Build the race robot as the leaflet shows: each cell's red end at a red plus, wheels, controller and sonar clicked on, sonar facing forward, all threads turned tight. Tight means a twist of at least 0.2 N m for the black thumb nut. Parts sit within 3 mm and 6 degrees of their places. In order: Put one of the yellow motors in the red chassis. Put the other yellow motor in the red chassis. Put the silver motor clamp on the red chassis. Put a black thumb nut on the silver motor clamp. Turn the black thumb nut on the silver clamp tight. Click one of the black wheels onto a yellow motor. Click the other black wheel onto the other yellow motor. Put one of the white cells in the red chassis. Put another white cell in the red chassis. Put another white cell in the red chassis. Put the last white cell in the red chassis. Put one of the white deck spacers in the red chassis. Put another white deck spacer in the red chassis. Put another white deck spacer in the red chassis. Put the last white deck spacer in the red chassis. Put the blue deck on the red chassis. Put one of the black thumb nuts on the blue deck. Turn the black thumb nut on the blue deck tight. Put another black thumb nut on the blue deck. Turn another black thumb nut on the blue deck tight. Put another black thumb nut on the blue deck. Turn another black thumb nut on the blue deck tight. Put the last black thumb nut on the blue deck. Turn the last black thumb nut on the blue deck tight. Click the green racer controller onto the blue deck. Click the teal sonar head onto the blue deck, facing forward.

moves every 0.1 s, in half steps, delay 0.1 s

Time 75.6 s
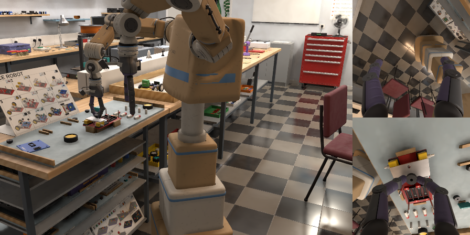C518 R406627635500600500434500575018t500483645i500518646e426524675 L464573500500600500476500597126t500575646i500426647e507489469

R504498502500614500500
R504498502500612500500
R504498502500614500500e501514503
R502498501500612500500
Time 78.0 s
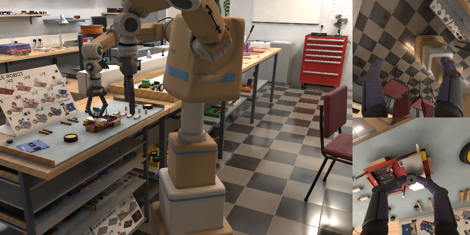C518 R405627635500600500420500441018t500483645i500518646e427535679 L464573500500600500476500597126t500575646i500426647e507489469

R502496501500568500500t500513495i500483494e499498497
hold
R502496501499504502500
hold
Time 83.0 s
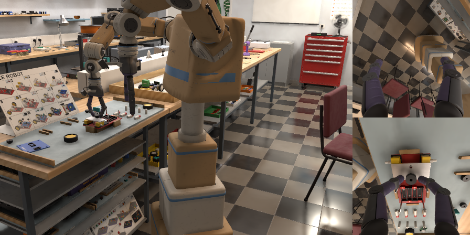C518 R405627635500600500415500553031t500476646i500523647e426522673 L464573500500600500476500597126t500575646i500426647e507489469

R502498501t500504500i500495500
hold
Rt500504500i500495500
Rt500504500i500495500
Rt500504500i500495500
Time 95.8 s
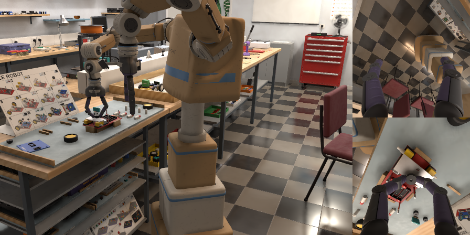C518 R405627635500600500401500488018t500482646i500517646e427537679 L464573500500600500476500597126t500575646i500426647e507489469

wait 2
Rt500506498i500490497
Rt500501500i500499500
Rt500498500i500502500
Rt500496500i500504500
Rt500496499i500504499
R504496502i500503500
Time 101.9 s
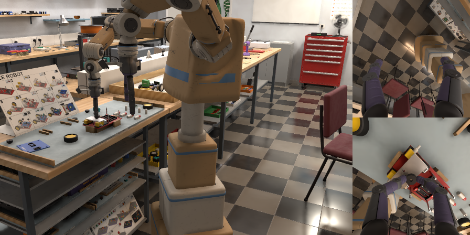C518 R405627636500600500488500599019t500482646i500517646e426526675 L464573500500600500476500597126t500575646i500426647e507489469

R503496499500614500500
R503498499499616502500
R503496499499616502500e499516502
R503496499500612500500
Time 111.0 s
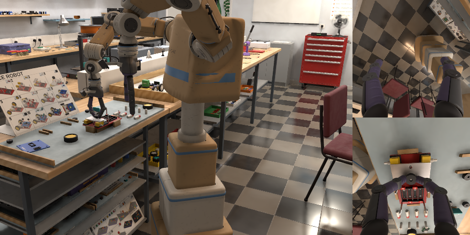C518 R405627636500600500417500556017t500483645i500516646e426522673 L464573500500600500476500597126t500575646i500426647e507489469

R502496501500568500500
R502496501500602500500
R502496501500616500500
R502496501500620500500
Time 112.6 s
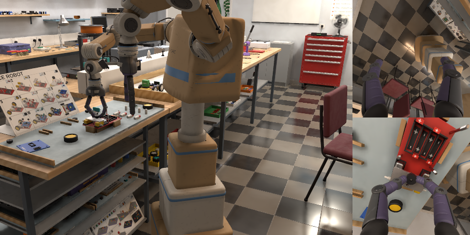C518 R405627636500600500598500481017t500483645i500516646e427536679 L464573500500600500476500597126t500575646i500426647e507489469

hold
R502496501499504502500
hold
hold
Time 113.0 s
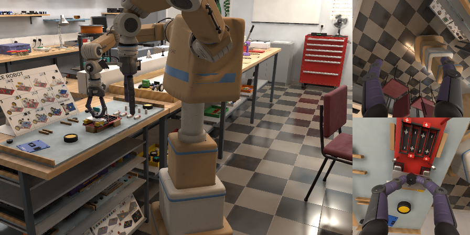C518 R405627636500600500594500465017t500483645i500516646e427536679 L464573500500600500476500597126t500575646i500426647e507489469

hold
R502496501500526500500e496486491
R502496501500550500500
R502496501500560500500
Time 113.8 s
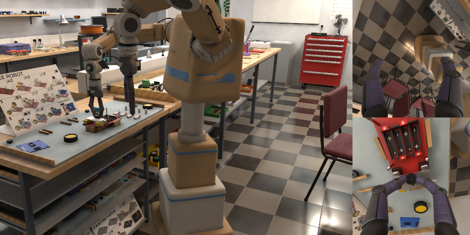C518 R405627636500600499569500427017t500483645i500516646e427536680 L464573500500600500476500597126t500575646i500426647e507489469

R502496501500534500500e496490491
R502496501500522500500
hold
hold
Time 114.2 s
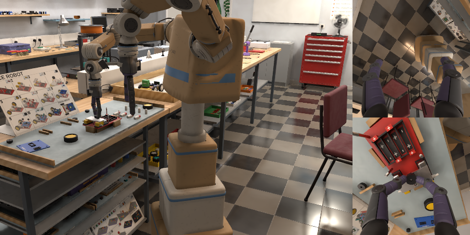C518 R405628636500600500550500413017t500483645i500516646e427535679 L464573500500600500476500597126t500575646i500426647e507490469

hold
R502496501500516500500
R502496501500532500500
R502496501500540500500
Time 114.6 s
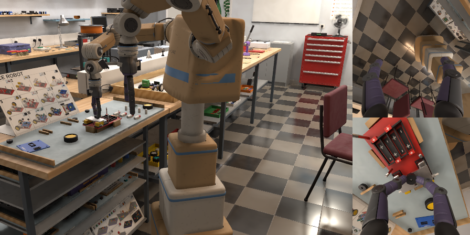C518 R405628636500600499546500411017t500483645i500516646e427535679 L464573500500600500476500597126t500575646i500426647e507489469

R502496501500540500500
R502496501500540500500e498498495
R502496501500536500500
R502496501500524500500e498490495
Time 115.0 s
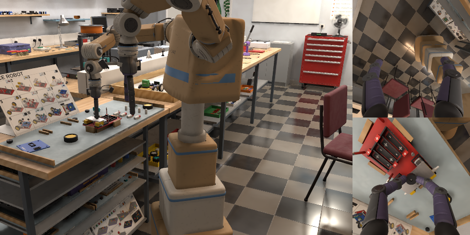C518 R405628636500600499520499402017t500483645i500516646e427536679 L464573500500600500476500597126t500575646i500426647e507489469

hold
hold
hold
R502496501502516501500
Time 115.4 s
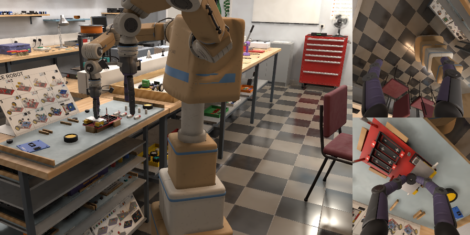C518 R405628636500600499510499400017t500483645i500516646e427534679 L464573500500600500476500597126t500575646i500426647e507489469

R502496501502532501500
R502496501500540500500
R502496501499540502500
R502496501499540502500
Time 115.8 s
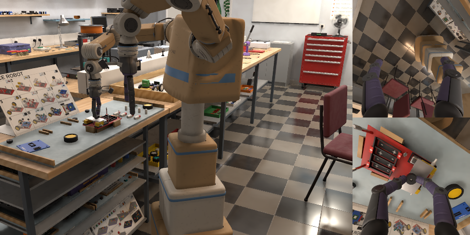C518 R405628636500600500493500400017t500483645i500516646e427535679 L464573500500600500476500597126t500575646i500426647e507489469

R502496501500538500500e498498495
R502496501500526500500
hold
hold
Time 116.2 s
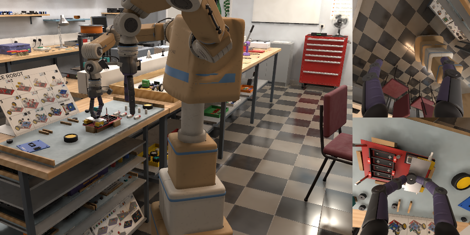C518 R405628636499600500470500405017t500483645i500516646e427535679 L464573500500600500476500597126t500575646i500426647e507489469

hold
R504496502500514500500
R504496502500524500500
R504496502500530500500
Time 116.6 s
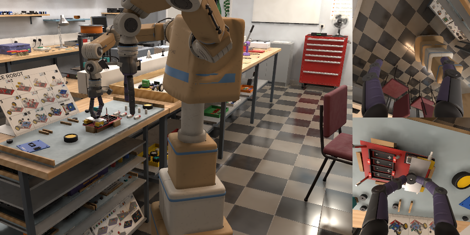C518 R405628636499600499467499406017t500483645i500516646e427536679 L464573500500600500476500597126t500575646i500426647e507489469

R502496501500530500500
R502496501500530500500e498494495
R502496501500528500500
R502496501500520500500e497486492
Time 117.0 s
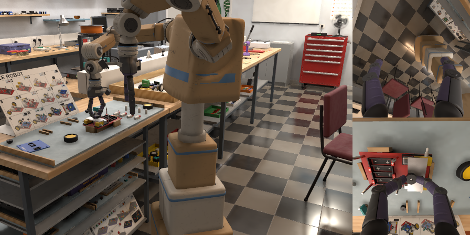C518 R405628636499600499449499414017t500483645i500516646e427536680 L464573500500600500476500597126t500575646i500426647e507489469

hold
hold
hold
hold
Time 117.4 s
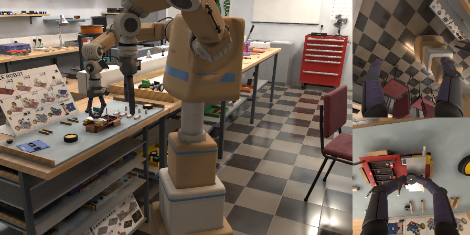C518 R405628636499600499442499418017t500483645i500516646e427534679 L464573500500600500476500597126t500575646i500426647e507489469

Rt500525488i500463478
Rt500509497i500486495
Rt500499500i500501500
Rt500497500i500503500
Rt500497500i500503500
hold
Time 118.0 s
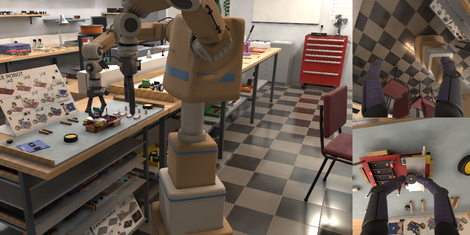C518 R405627636499600499442499419023t500480645i500519646e427534679 L464573500500600500476500597126t500575646i500426647e507489469

hold
Ri500502500
R504494500t500499500i500502500
R504478500t500498500i500502500
R502462501t500498501i500502500
R502452501e498462499
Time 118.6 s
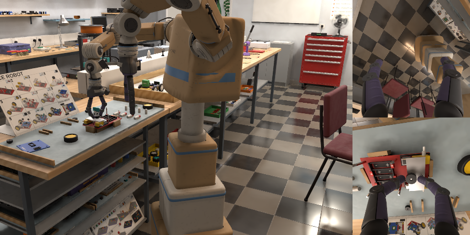C518 R405626636499600499442499419027t500478645i500522646e427533679 L464573500500600500476500597126t500575646i500426647e507489469

R504454502e500452496
R504470502
R502486501
hold
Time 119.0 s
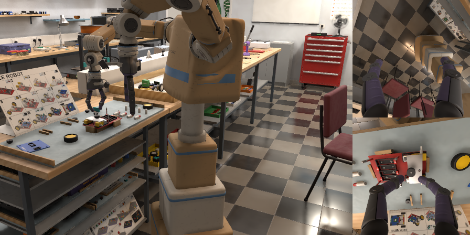C518 R405618636499600499442499419030t500477646i500523646e427526680 L465573500500600500476500597126t500575646i500426647e507490469

hold
hold
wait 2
R504500500
hold
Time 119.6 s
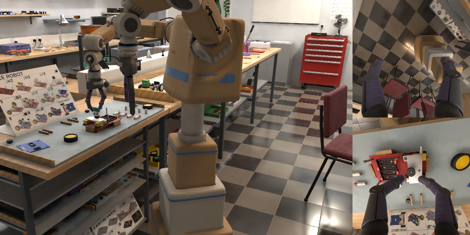C518 R405618636499600500442499419030t500477646i500523646e427526680 L464573500500600500476500597126t500575646i500426647e507490469

hold
hold
R482492486500506500500t500488500i500512500
R460488468499512502500t500477500i500523500
R438484445498520504500
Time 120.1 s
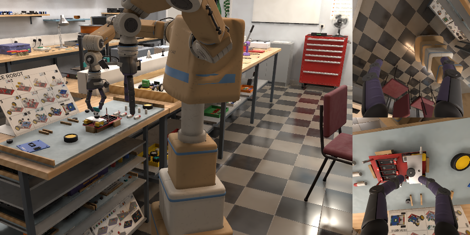C518 R404618635499600500441499420034t500475646i500525647e426526678 L464573500500600500476500597126t500575646i500426647e507490469

R428484434498524504500
R433484434495532504500
R447488441495542506500
R463492454491558509500
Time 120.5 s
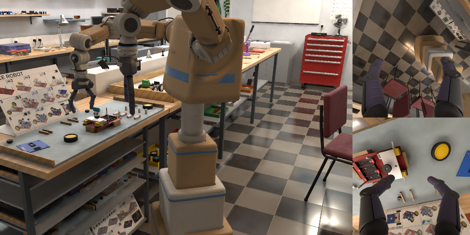C518 R390615622498600498428497431075t500454646i500545646e424526662 L464573500500600500476500597126t500575646i500426647e507490469

R475494465488568510500
R481496472486576509500
R482496470486576506500
R484498469484578505500e499514484
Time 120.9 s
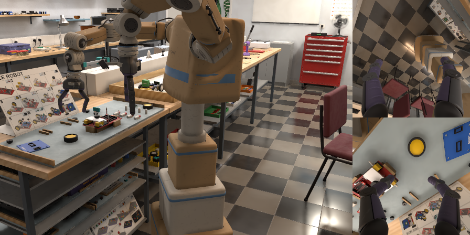C518 R383614614491599494405490470075t500454646i500546646e424529656 L465573500500600500476500597126t500575646i500426647e507490469

R485498468484576505500e501512489
R489500469481576506500e501518494 Le495500502
R493504469479574505500e502536496
R495500475478566502500e507560499
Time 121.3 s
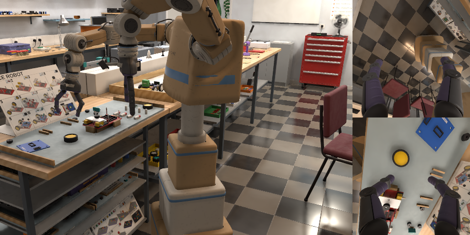C518 R380615607483598489404486524076t500454646i500546646e424533654 L465573500500600500476500597126t500575646i500426647e507490469

R500508482481556502500e513592496
R503508486481548502500e523606494
R508512488480538508500e535618502
R506514497478528516500e544616520
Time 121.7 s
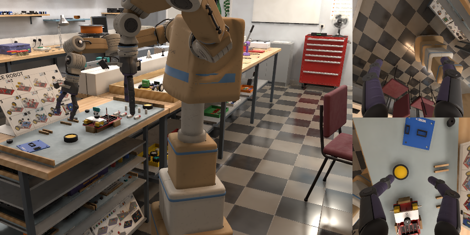C518 R379615601477596484423492563076t500454646i500546646e427549654 L464573500500600500476500597126t500575646i500426647e507489469

R505514498476520526500e551610545
R508514497475512532500e559598560
R514514494474508534500e570594565
R517516493474506534500e581588569
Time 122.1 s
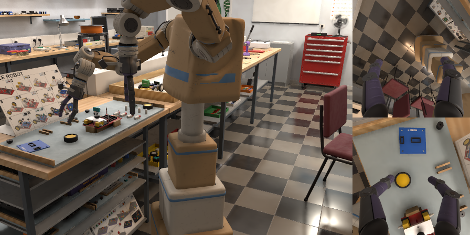C518 R379619600460588473435494576076t500454646i500546646e437571662 L464573500500600500476500597126t500575646i500426647e507489469

R521520495472506533500e586576574
R520518497471506534500e578552576
R522520496469504534500
R522520498469504534500
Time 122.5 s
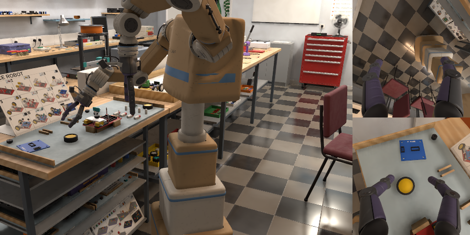C518 R382623598442572462441495581076t500454646i500546646e453586675 L465573500500600500476500597126t500575646i500426647e507489469

R523522499469504534500
R521518499475504532500
R513510500485502521500
hold
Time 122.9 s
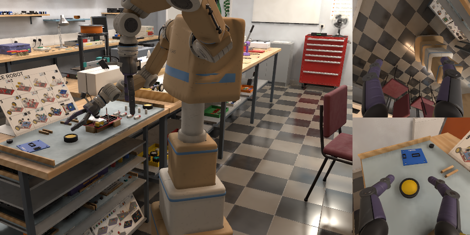C518 R385627598428550452445500584076t500454646i500546646e464590683 L464573500500600500476500597126t500575646i500426647e507489469

R503496499
hold
hold
hold
R503496499499500502500
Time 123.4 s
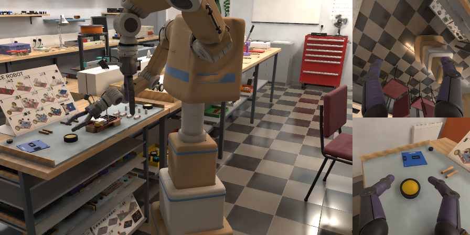C518 R385628598426546451445500584076t500454646i500546646e466591683 L464573500500600500476500597126t500575646i500426647e507489469

hold
R502496501
hold
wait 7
R500520500
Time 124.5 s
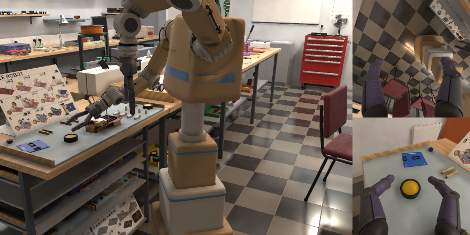C518 R385628598426545451445500584076t500454646i500546646e466591683 L464573500500600500476500597126t500575646i500426647e507489469

R498542499
R499552497e498506481
R501544498e498504483
R499536502
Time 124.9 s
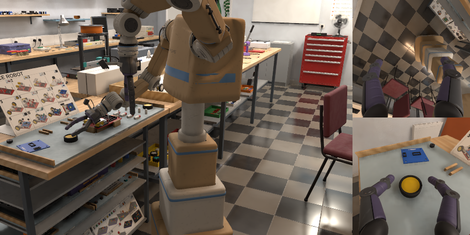C518 R385635597426545451445500583076t500454646i500546646e466592681 L464573500500600500476500597126t500575646i500426647e507489469

R502530501
R504516502
hold
hold
